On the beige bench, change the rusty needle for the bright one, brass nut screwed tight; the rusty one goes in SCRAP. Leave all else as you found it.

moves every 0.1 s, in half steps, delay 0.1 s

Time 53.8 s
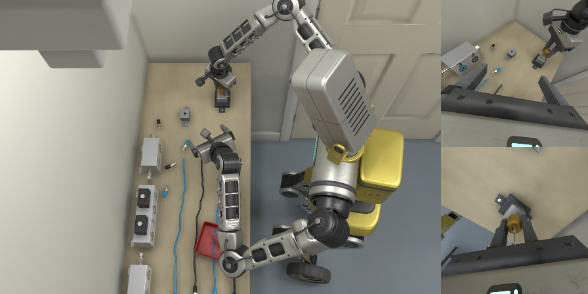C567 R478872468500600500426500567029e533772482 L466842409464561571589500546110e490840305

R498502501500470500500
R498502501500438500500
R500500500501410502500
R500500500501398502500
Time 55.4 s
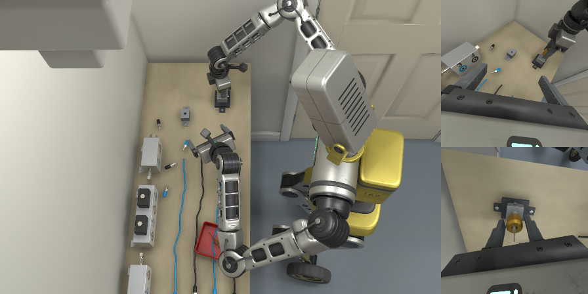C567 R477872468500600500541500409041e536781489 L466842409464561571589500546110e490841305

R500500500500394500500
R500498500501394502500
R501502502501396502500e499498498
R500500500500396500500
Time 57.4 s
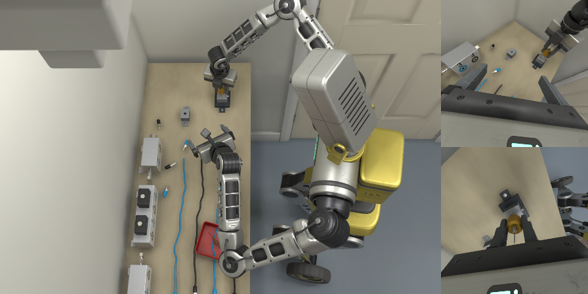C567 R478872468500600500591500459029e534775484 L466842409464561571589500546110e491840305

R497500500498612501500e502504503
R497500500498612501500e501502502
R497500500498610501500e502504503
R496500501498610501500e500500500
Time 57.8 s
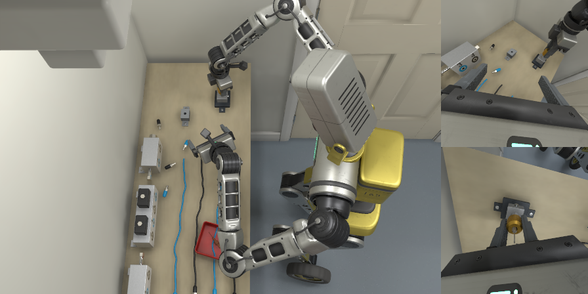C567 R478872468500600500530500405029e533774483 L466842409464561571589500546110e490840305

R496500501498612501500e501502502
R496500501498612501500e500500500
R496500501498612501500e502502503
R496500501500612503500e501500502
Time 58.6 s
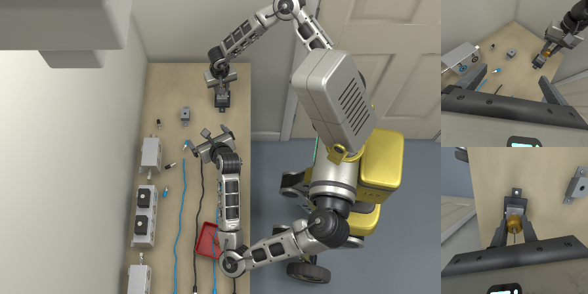C567 R478872467500600500402500480029e533774483 L466842409464560571589500546110e490840305

R497498502501612502500e502502503
R497498502498612501500
R497498502500604500500
R498498501501564502500
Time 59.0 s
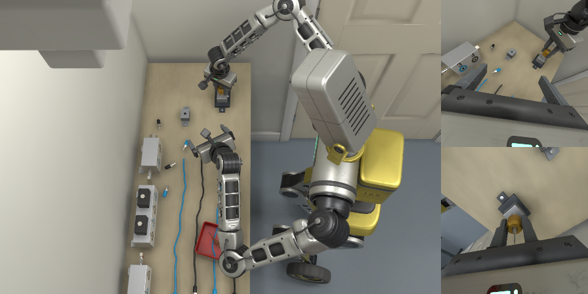C567 R477872467500600500419500559029e533774483 L466842409464561571589500546110e490840305

R498498501501522502500
hold
hold
R498500501501488502512
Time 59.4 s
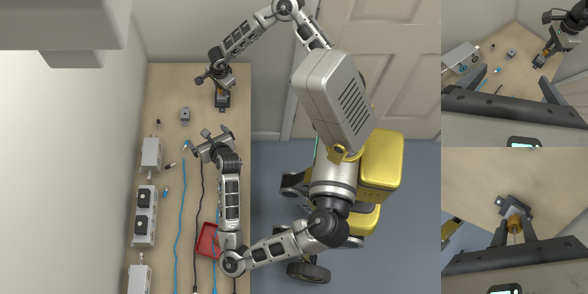C567 R477872467500600500432500573029e532772481 L466842409464561571589500546110e490840305

R498500501501472502500
R501502502500440500500e509516516
R500502500500408500500
R501502502500394500500
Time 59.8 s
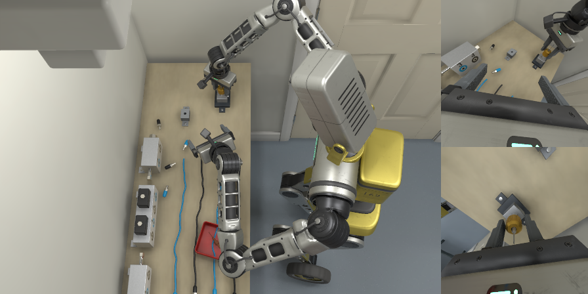C567 R477872468500600500412500547041e533773483 L466842409464561571589500546110e490840305

R500500500501392502500
R500500500501392502500e509520516
R502500499502392499500
R500500500502394499500
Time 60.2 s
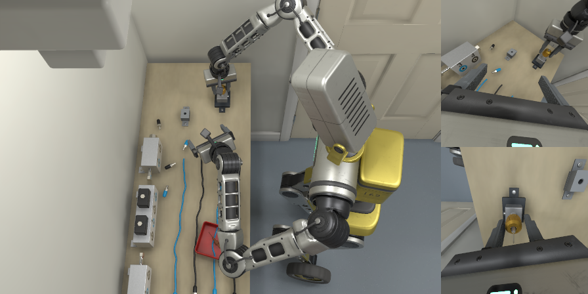C567 R477872468499600500405499468041e535777486 L466842409464561571589500546110e490840305

R500500500500394500500
R500500500500392500500e508516511
R500500500501392502500
R500500500500392500500
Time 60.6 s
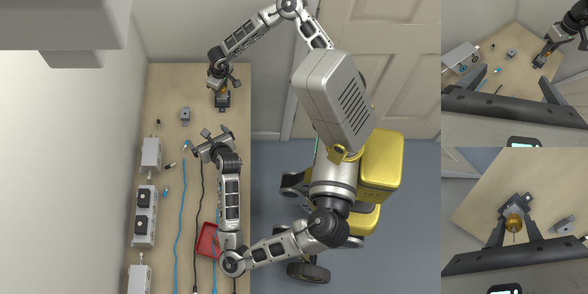C567 R477872468500600500458500409041e536780488 L466842409464561571589500546110e490840305

R500500500500392500500e499498498
R500500500500392500500
R500500500500392500500
R500500500500392500500e500498500
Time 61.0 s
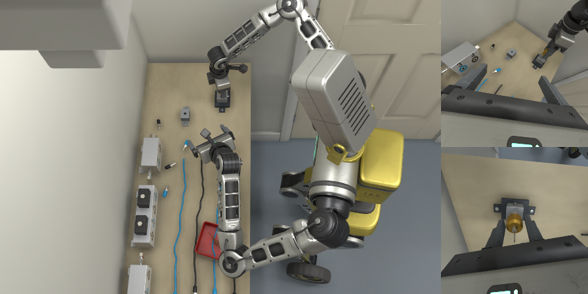C567 R477872468500600500537500407041e536781489 L466842409464561571589500546110e490840305

R500500500501392502500
R500500500501392502500
R500502500500392500500e498496497
R500500500500392500500
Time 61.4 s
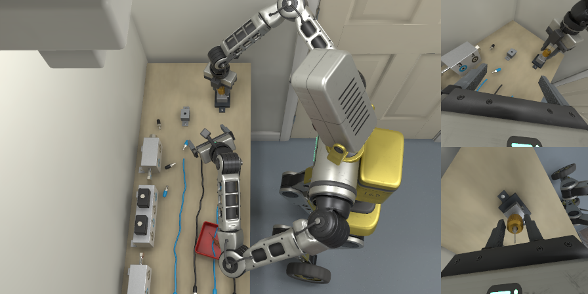C567 R477872468499600500593501463041e537782489 L466842409464561571589500546110e491840305

R499498498500392500500
R500500500502392499500e499500498
R500500500503392500500
R500500500500392500500
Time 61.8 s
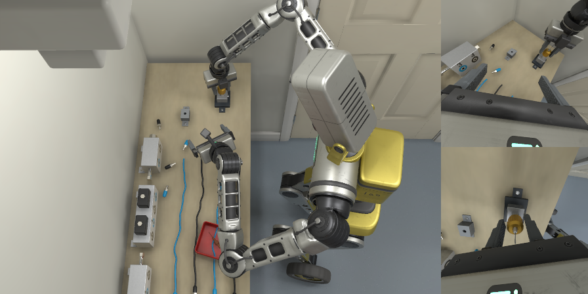C567 R477872468500600500591500542041e536781489 L466842409464561571589500546110e491840305

R501500502500394500500e500500500
R500500500500394500500
R499500498500398500460
R500500500500430500500
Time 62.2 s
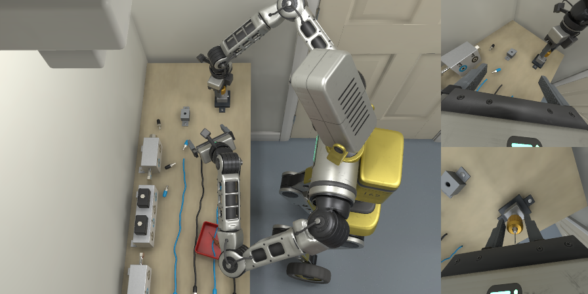C567 R477872468500600500533500594038e537781489 L466842409464561571589500546110e490841305

R500500500500474500500
R500500500500536500500
R500500500500586500500
R500500500500608500500
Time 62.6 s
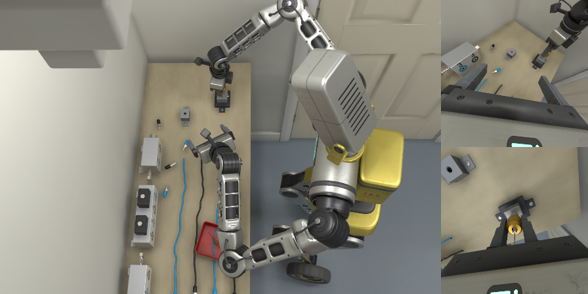C567 R477872468500600500533500594028e537782489 L466842409464561571589500546110e490840305

R500500500500612500500
R499500498500612500500
R499500498500610500500
R499500498498610501500
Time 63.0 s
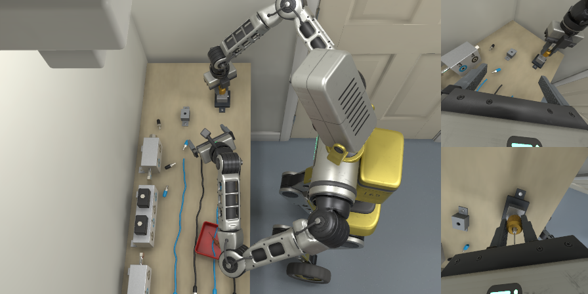C567 R477872468500600500592500539028e535778487 L466842409464561571589500546110e490840305

R499500498498612501500
R498500497498612501500
R496500498498612501500e495494494
R496500498498612501500e500500500
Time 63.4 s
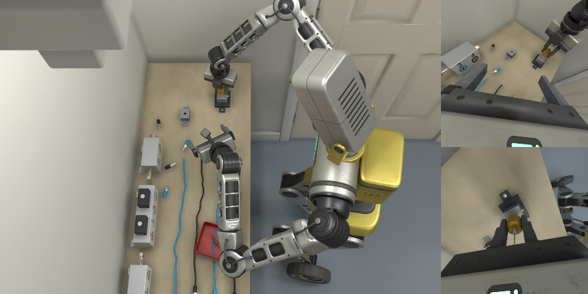C567 R478872468500600501591500458028e533774483 L466842409464561571589500546110e490841305

R496500498498612501500e502506506
R496500498498612501500
R494500499498610501500e501502502
R494500499498610501500e505502504
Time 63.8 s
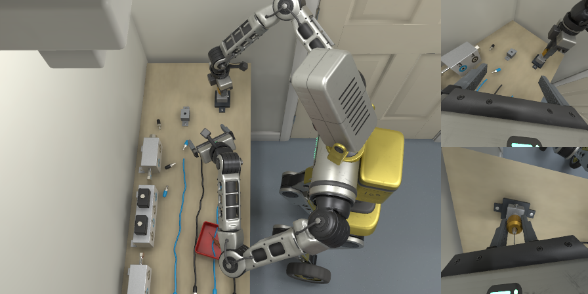C567 R478872468500600501529500404028e533773483 L466842409464561571589500546110e491840305

R494498499498612501500e504504505
R496498501500612503500
R494498502500612503500e501502502
R494498502500612503500
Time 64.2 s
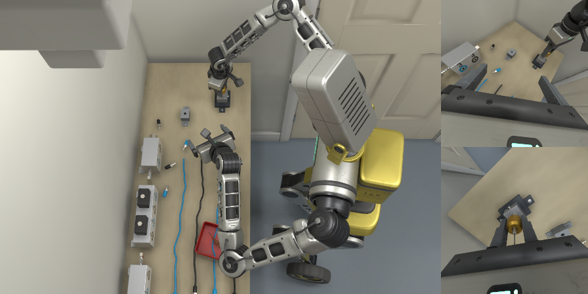C567 R478872467501600500449500414028e533773483 L466842409464561571589500546110e491840305

R494498502500612503500e502502503
R495498504500612503500e504504505
R495498504500612503500e504504505
R495498504501612502500e501500502
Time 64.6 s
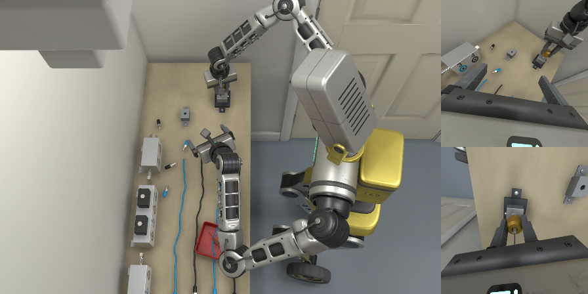C567 R478872467500600500402500481028e533774483 L466842409464561571589500546110e490840305

R497498502501612502500e502502503
R498498504501610502500
R498498504500604500500
R498498504501566502500
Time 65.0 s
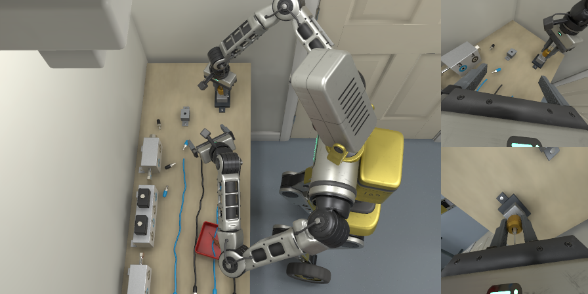C567 R477872467500600500420500559028e533774483 L466842409464561571589500546110e491840305

R500498503
hold
R500498503501500502500
R500498503501498502513
R500498503501488502500
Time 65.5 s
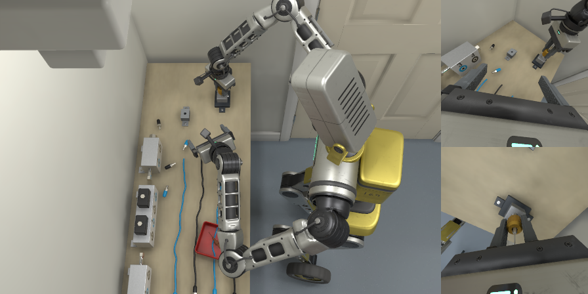C567 R477872467500600500433500574028e532772481 L466842409464561571589500546110e490840305

R500500503500472500500
R500502500500438500500
R499502498500408500500e511520519
R502502499500396500500
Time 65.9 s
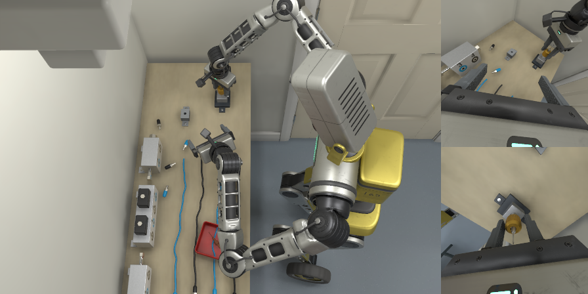C567 R477872468500600500417500556041e532773482 L466842409464561571589500546110e490840305

R500500500501392502500
R500500500501392502500
R500500500500392500500e511518515
R501500502500392500500
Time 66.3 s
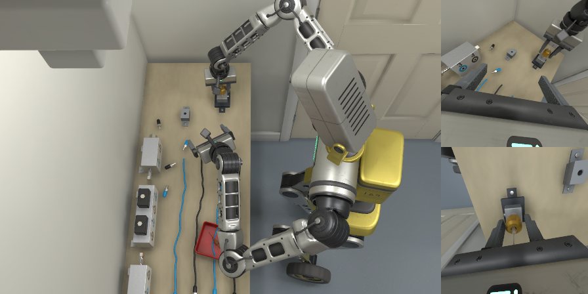C567 R477872468499600500402499479041e534777486 L466842409464561571589500546110e491840305

R500500500500392500500
R499500498501392502500
R498500501501392502500e507514510
R501500502502392499500
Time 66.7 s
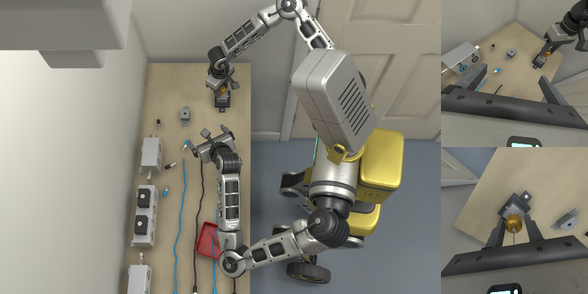C567 R477872468499600500448499415041e536780488 L466842409464561571589500546110e490840305

R500500500502392499500e499498498
R499500498500392500500
R499500498500392500500
R501500502500392500500e500500500
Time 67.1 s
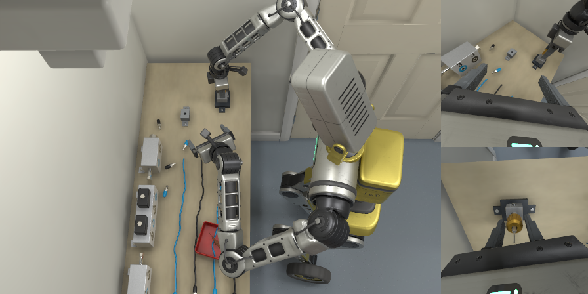C567 R477872468500600500526500403041e536781488 L466842409464561571589500546110e490840305

R500500500500392500500
R500500500500392500500
R500500500500392500500e502494499
R500500500500392500500
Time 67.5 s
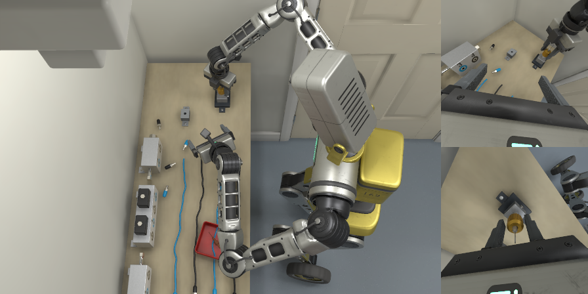C567 R477872468500600500588500453041e536782489 L466842409464561571589500546110e490840305

R499500498501392502500
R501500502500392500500e502494499
R501500502500392500500
R499500498501392502500
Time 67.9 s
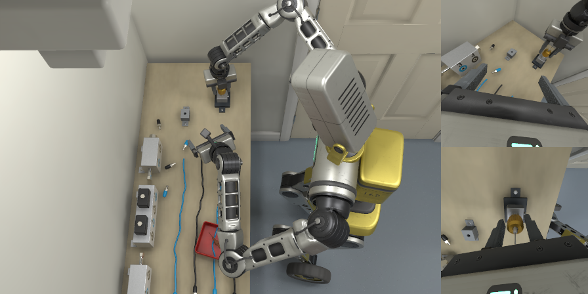C567 R477872468500600500595500531041e536781489 L466842409464561571589500546110e490840305

R500500500500398500460
R500500500502432499500
hold
R500500500500534500500
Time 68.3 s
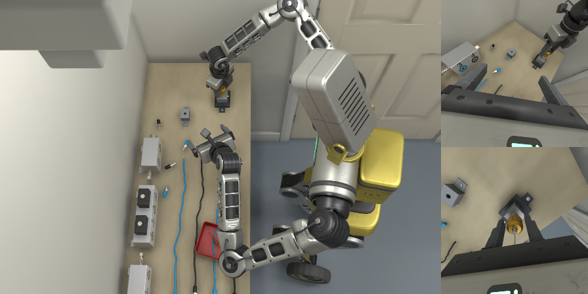C567 R477872468500600500554500584041e537782489 L466842409464561571589500546110e490840305

R500500500498586501500
R499500498498608501500
R499500498498612501500
R499500498498612501500
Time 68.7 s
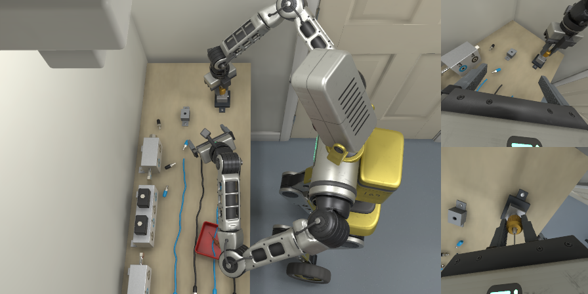C567 R477872468500600501587500549029e536780488 L466842409464561571589500546110e490840305

R499500498498612501500
R498500497498612501500
R496500498498612501500
R496500498498610501500
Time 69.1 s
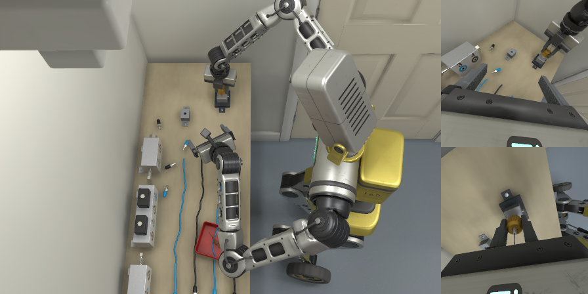C567 R478872468500600501595500468029e534776485 L466842409464561571589500546110e490840305

R496500498498610501500e499498498
R496498498498612501500
R494498499498612501500e501502502
R494498499498612501500e501502502
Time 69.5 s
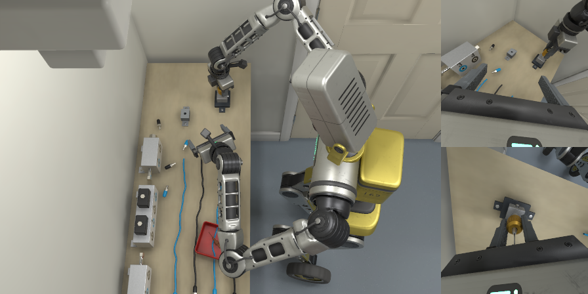C567 R478872468500600500539500408029e533774483 L466842409464561571589500546110e490840305

R494498499500612503500e502502503
R496498501500612503500e500500500
R494498502500612503500e501502502
R494498502498610501500e500500500
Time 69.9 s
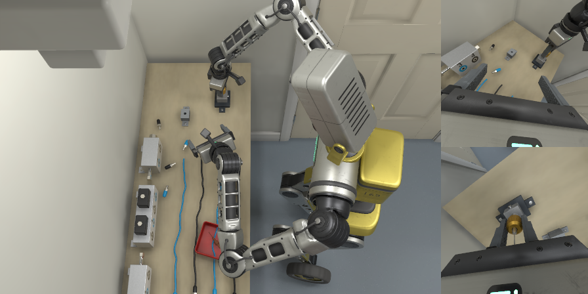C567 R478873467500600500458500409029e533774483 L466842409464561571589500546110e490840305

R494498502498610501500e500500500
R497498502500612500500e500498500
R499498498500614500500e501500502
R499498498500616500500e502502503
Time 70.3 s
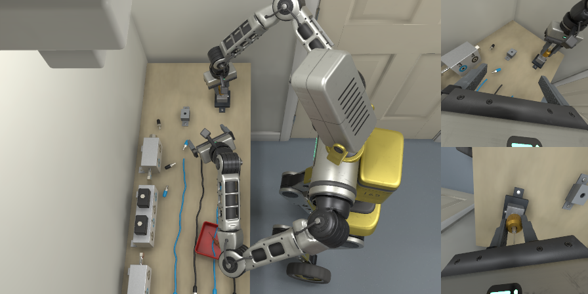C567 R477873468500600500405500468029e533774483 L466842409464561571589500546110e490840305

R497498500500616500500e500500500
R497500500500614500500
R497500500500606500500
R497500500500568500500
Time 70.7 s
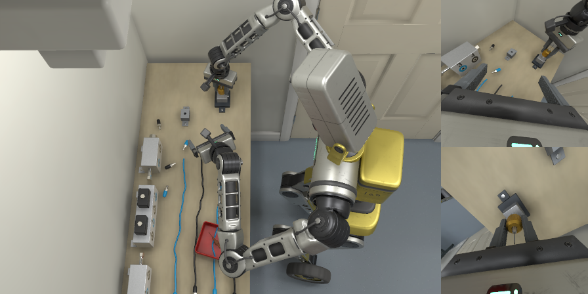C567 R478872468500600500413500550030e533773483 L466842409464561571589500546110e491840305

R498500501500526500500
hold
hold
R498500501500502500531
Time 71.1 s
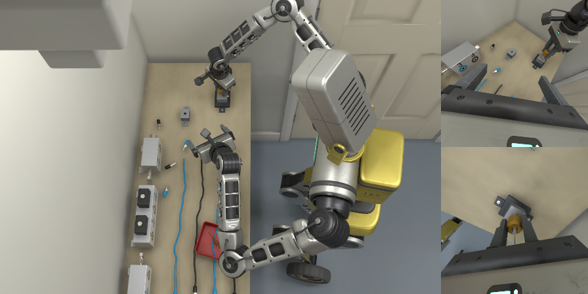C567 R477872467500600500432500573029e531772481 L466842409464561571589500546110e491840305

hold
hold
hold
R503496500500500500540
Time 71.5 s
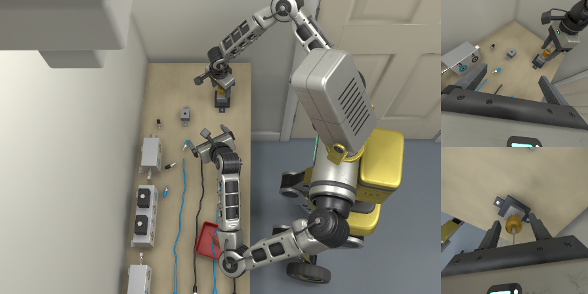C567 R477872468500600500432500573060e531772481 L466842409464561571589500546110e491840305

R501484502500500500540e512496506
R500468500500500500520
R500446500
R500426500
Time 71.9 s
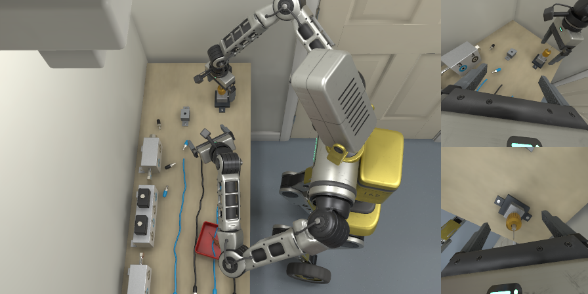C567 R477869468500600500432500574110e533770481 L466842409464561571589500546110e490841305

R502416499e535468504
R502412499e537482513
R500416500500500500500e533484511
R500424500e524480502
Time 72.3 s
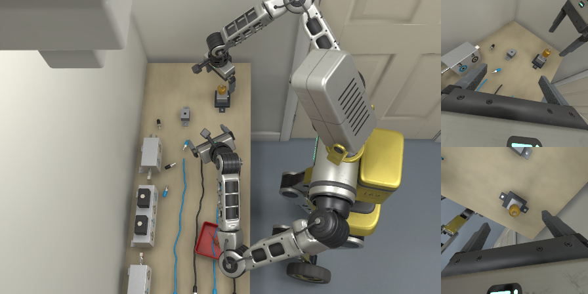C567 R477851468500600500432500573110e540764483 L466842409464560571589500546110e490841305

R500442500
R500462500
R498480501
hold
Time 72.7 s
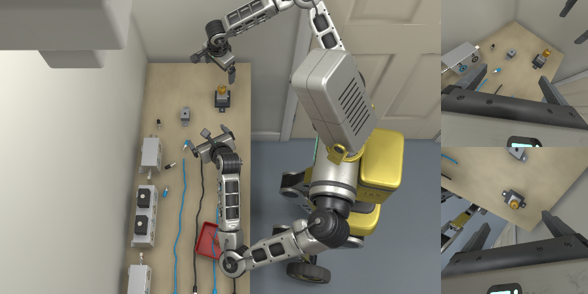C567 R477838468500600500432500574110e545761483 L466842409464561571589500546110e491840305

hold
hold
hold
hold
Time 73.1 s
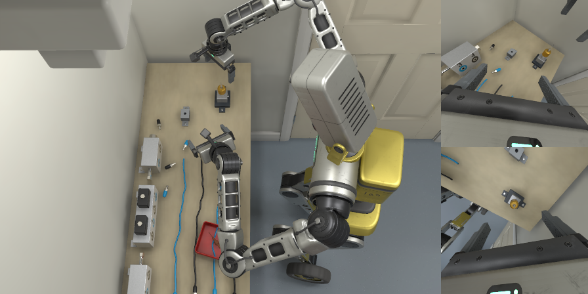C567 R477837468500600500432500574110e545760482 L466842409464561571589500546110e491840305

hold
hold
hold
hold
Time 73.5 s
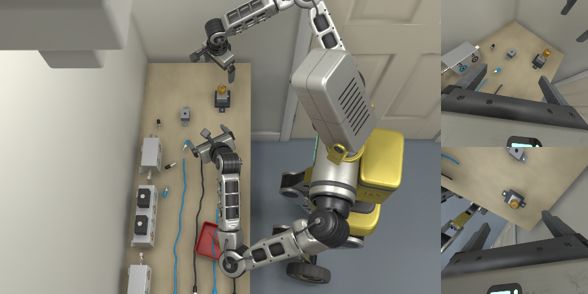C567 R477837468500600500432500574110e545760482 L466842409464561571589500546110e491840305

done
